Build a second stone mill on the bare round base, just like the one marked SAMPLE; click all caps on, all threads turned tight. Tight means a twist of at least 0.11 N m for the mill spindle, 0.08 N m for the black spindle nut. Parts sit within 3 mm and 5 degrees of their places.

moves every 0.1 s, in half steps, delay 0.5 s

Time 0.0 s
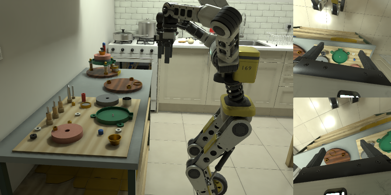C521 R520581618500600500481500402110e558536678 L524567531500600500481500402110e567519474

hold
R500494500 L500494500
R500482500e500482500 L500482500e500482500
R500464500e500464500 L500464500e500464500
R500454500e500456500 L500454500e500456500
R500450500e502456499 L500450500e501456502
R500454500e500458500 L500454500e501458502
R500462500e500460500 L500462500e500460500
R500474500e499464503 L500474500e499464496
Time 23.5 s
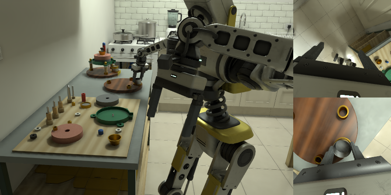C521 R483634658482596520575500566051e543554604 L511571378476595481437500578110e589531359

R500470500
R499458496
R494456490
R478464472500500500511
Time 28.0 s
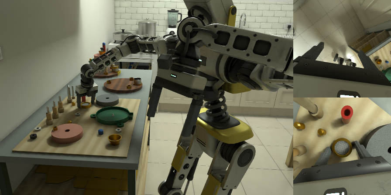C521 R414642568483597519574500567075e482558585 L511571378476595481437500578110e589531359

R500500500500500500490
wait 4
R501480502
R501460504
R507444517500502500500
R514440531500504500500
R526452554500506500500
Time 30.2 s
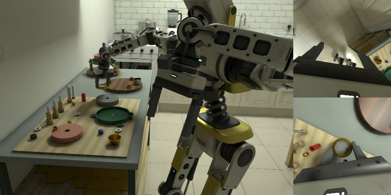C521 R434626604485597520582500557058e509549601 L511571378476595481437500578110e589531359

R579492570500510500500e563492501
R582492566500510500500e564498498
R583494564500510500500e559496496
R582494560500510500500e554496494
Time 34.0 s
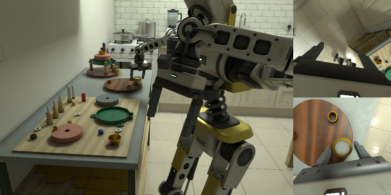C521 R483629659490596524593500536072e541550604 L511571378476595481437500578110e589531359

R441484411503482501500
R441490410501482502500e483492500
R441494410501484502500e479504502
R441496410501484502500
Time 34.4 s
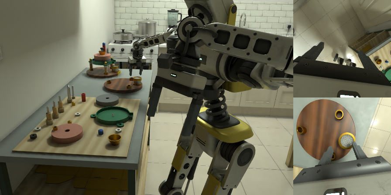C521 R477620650489596524591500541037e543545604 L511571378476595481437500578110e589530359

R441496410501482502500
R442496409501482502500
R442496409503482501500
R441496410503484501500e446516500
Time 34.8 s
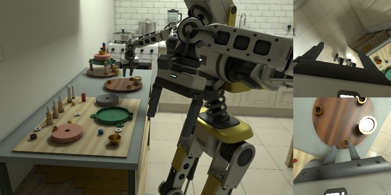C521 R466618633486596524586500551037e541542604 L511571378476595481437500578110e589531359

R441498410501484502500
R441496410501482502500
R443496411500482500500
R442496409501484502500
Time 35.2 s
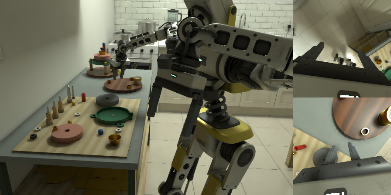C521 R451617611481595523577500563037e530542604 L511571378476595481437500578110e589531359

R441496410501482502500
R441496410501482502500
R441496410501484502500
R442496409501484502500
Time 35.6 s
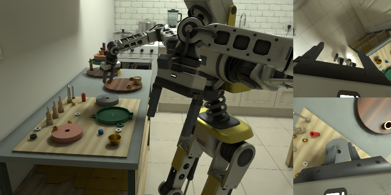C521 R440616593477595522570500572037e520545603 L511571378476595481437500578110e589531359

R442496409501482502500
R441496410501482504500
R441496410501482504500
R442496409501482502500
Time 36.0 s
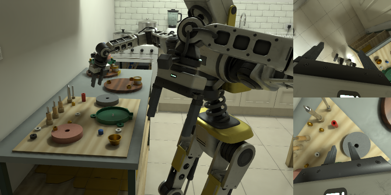C521 R427615574474594519560500580037e504549599 L511571378476595481437500578110e589531359

R442494409501482502500e436512437
R442494409501484504500e438508430
R442496409501484504500e443506426
R443500411501482502500
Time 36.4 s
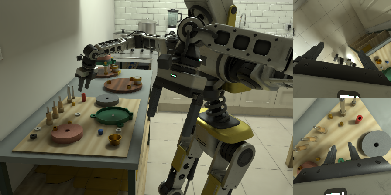C521 R412614551470594516547500588037e485555587 L511571378476595481437500578110e589531359

R444502412501482502500
R450504423500486504500
R463508439500490504500
R476510462499492503500
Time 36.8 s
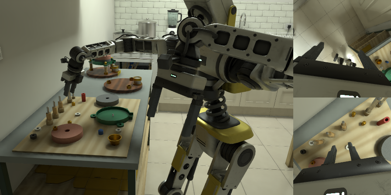C521 R401613534467593514537500593037e474557576 L511571378476595481437500578110e589531359

R486510482
R493508494
hold
hold
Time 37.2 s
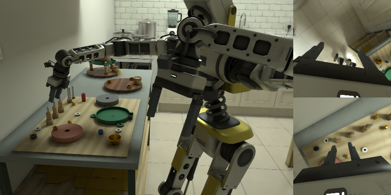C521 R389614516464593510526500596037e464559559 L511571378476595481437500578110e589531359

hold
R488510503
R476522505502500499500
R478536504
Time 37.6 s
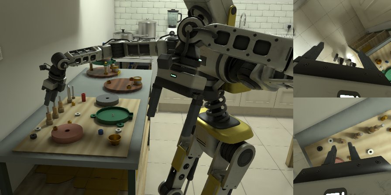C521 R387616512463593509524500597037e462560554 L511571378476595481437500578110e589531359

R489546504
R494550502
R498548501
R500546500
R500542500
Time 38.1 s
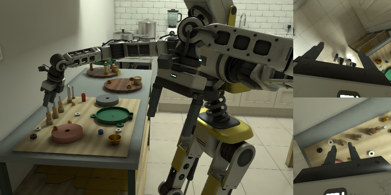C521 R383619513464593509524500597037e461562550 L511571378476595481437500578110e589531359

R500530500
R502518499
R500506500
hold
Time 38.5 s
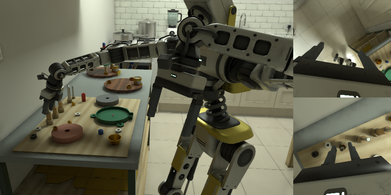C521 R382629513464593509524500597037e461565548 L511571378476595481437500578110e589531359

hold
R500500500500500500463
hold
hold
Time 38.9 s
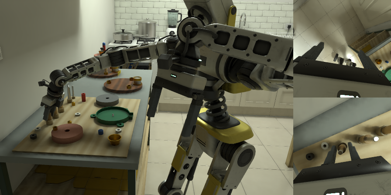C521 R382635513464593509524500597037e461568547 L511571378476595481437500578110e589531359

hold
hold
hold
R500480500
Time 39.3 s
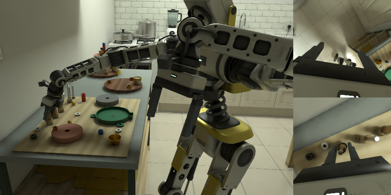C521 R382636513464593509524499597021e461568546 L511571378476595481437500578110e589531359

R501458502
R504446505
R514448509500502500500
R534456527500506500500
R555466547500510500500
R572480562499514498500
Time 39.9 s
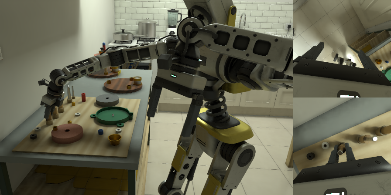C521 R382633513463593509524499597021e461568547 L511571378476595481437500578110e589531359

R581490569499516498500
R585498574499516498500
R586500576499516498500
R584502576499516498500
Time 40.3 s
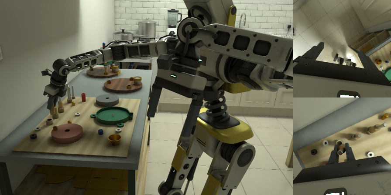C521 R390622519463592511528500596021e464562560 L511571378476595481437500578110e589531359

R580502578502516499500
R579500581502518499500
R578500583499518498500
R576502584499518498500
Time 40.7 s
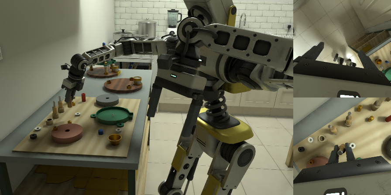C521 R405620533465593514537500593021e473560574 L511571378476595481437500578110e589531359

R572502585499518498500
R569500589502516499500e585470540
R568498589502516499500e591474535
R566498590500518500500
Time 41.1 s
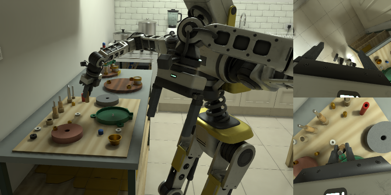C521 R423620549467592519549500587021e487555589 L511571378476595481437500578110e589531359

R564500591499518498500
R561500594499518498500
R557500596500518500500
R553500597502518499500
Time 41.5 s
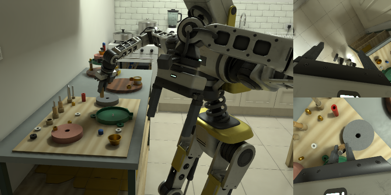C521 R439620568470592523559500580021e505548600 L511571378476595481437500578110e589531359

R552498598502518499500e563484497
R549498601500518500500e558490494
R545498603500518500500e549490494
R542500602500518500500e538492493
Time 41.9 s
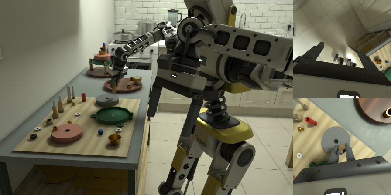C521 R454620591474593527571500570021e529540604 L511571378476595481437500578110e589531359

R539504594500516500500e528496495
R533508577502514499500e516502498
R522512556502510499500
R513514532500506500500
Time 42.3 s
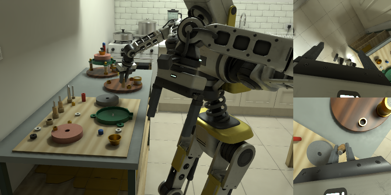C521 R464620610477593530579500561021e539537603 L511571378476595481437500578110e589531359

R505514513
hold
hold
hold
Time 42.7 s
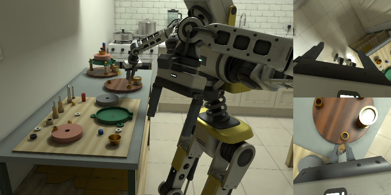C521 R472621629481593533585499552021e546536602 L511571378476595481437500578110e589531359

hold
R491502514
R481506529
R482514531
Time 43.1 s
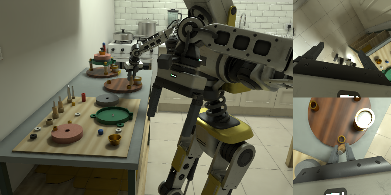C521 R473623632482593533586499550021e545537602 L511571378476595481437500578110e589531359

R487518522
R492516512
R497516503
R500520500
R502522499
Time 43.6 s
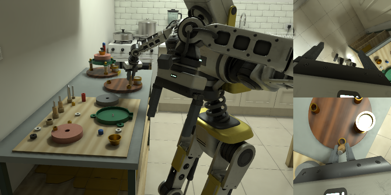C521 R471624635482593533586499550021e543538603 L511571378476595481437500578110e589531359

R500520500
R500516500
hold
hold
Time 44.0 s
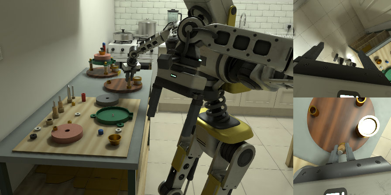C521 R469627638482593533586499550021e540540603 L511571378476595481437500578110e589531359

R500506500500500500500
hold
hold
R500506500499500498513
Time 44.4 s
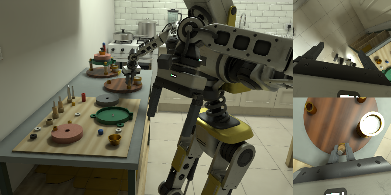C521 R469631638481593533586500550021e538541604 L511571378476595481437500578110e589531359

hold
R500504500500500500500
hold
R500494500
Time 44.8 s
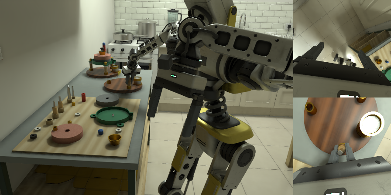C521 R469631638481592533586500550021e538541604 L511571378476595481437500578110e589531359

R500478500
R500458500e518490497
R500436500e528486495
R500422500
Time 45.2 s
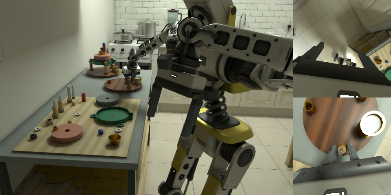C521 R469632638481593533586499550034e538542604 L511571378476595481437500578110e589531359

R496432495
R489450483500498500503
R469464461503498501500
R452474437503498503500
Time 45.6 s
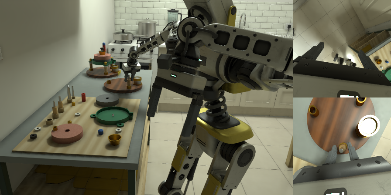C521 R469626638481593533586499550034e540540603 L511571378476595481437500578110e589531359

R441484420503496503500e463502504
R438492415503496503500e453512506
R436498414505496502500e442516506
R434502414
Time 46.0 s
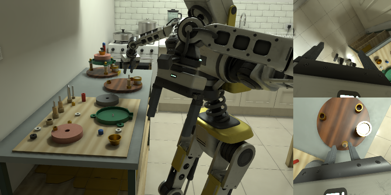C521 R466611634481592534586499551037e543535602 L511571378476595481437500578110e589531359

R436504414503498503500
R435504412503496503500
R435504412503496503500
R436504414503496503500
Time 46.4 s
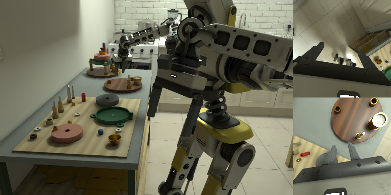C521 R455609618478591535585500553037e537536603 L511571378476595481437500578110e589531359

R436504414506496504500
R436502414506496504500
R435502412503496503500
R435504412503496503500
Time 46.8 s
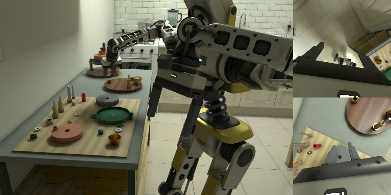C521 R438609596475589538583500555037e516542602 L511571378476595481437500578110e589531359

R435504412504496505500
R436502414504496505500
R436502414503496503500e426532432
R436504414503496503500e430524427
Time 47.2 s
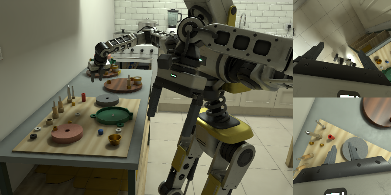C521 R426610580473587540582499557037e502548598 L511571378476595481437500578110e589531359

R435502412504496505500
R435504412504496505500
R436508415504496505500
R441510420504496505500
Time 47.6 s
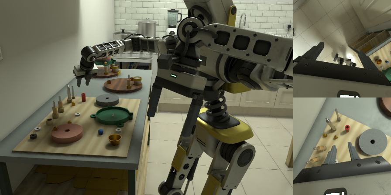C521 R411611561469586542580500559037e485557587 L511571378476595481437500578110e589531359

R453512435503496503500
R466514451503496501500
R479514474501498502500
R489512489
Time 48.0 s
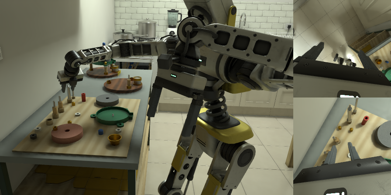C521 R395612540466583544579500562037e467563565 L511571378476595481437500578110e589531359

hold
hold
R500500500
hold
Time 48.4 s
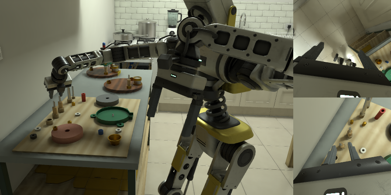C521 R387615529464582545577499563037e462565551 L511571378476595481437500578110e589531359

R499502503
R491510510
R484520519
R485534517500498500500
R490544513
R496550506
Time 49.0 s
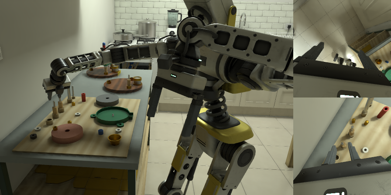C521 R387615528464582544577500563037e462566550 L511571378476595481437500578110e589531359

R498550501
R499546498
R500542500
R500530500
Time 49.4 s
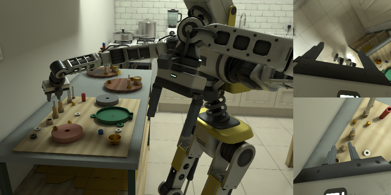C521 R384620531464582544577500564037e462567550 L511571378476595481437500578110e589531359

R500518500
hold
R500502500
R500500500500500500463
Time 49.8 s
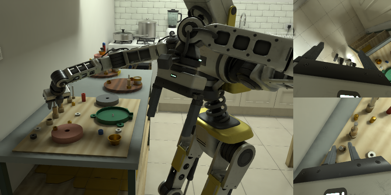C521 R383630532463582544577500564037e462571547 L511571378476595481437500578110e589531359

hold
hold
hold
hold
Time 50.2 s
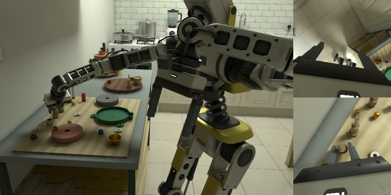C521 R384635532463582544577500564037e463573546 L511571378476595481437500578110e589531359

hold
R500480500
R500458500
R504446505
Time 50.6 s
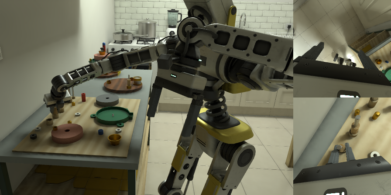C521 R384635532463582544577500564020e463573546 L511571378476595481437500578110e589531359

R511446513
R528454532
R545466553
R558482572500502500500
R567494581
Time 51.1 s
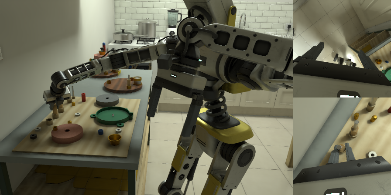C521 R384628532463582544577500564020e462570549 L511571378476595481437500578110e589531359

R571500586
R568500589
R564500591
R560500592499502498500
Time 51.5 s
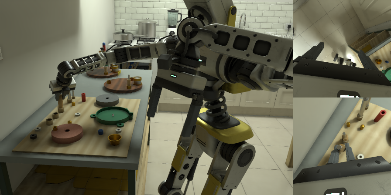C521 R391620540463582544577500564020e466567560 L511571378476595481437500578110e589531359

R558500593
R555500595500502500500
R552500598
R546500600
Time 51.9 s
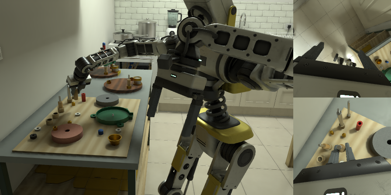C521 R406620559463582544577501564020e478563580 L511571378476595481437500578110e589531359

R542500600500502500500
R540500600e558466522
R537498604e557472518
R532498603
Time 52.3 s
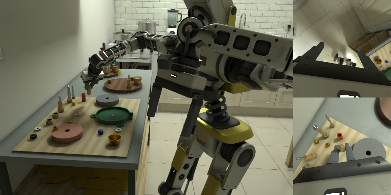C521 R418620579463582545578501563020e493554593 L511571378476595481437500578110e589531359

R529498605
R527500606501502497500
R523498607
R519498607
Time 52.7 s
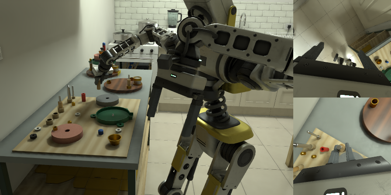C521 R428620602464582545578501562020e507544600 L511571378476595481437500578110e589531359

R516500606
R514502600501502502500
R510508580
R508514557
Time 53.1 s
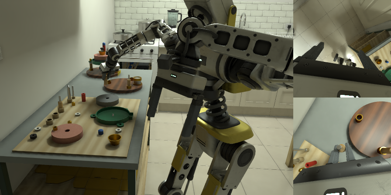C521 R434619627465582545579500561020e516539602 L511571378476595481437500578110e589531359

R504514531
R501512513
hold
R501502502
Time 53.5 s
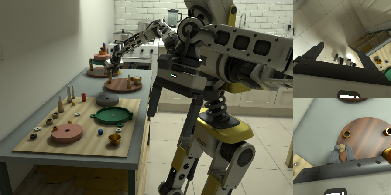C521 R438620647465582546580500561020e516539602 L511571378476595481437500578110e589531359

hold
hold
R491502510
R482502524
